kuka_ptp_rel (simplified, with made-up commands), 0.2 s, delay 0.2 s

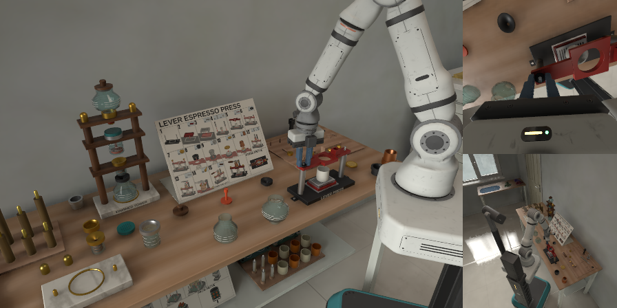R joints 13 20 136 1 24 40, 409 -79 137, 0 1 -100, -81 -58 0, 22. Torso joints 539. Base. Camera 308 952 717, 29 -83 -47, -95 -32 -2

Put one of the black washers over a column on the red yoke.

GRIP(35.3)
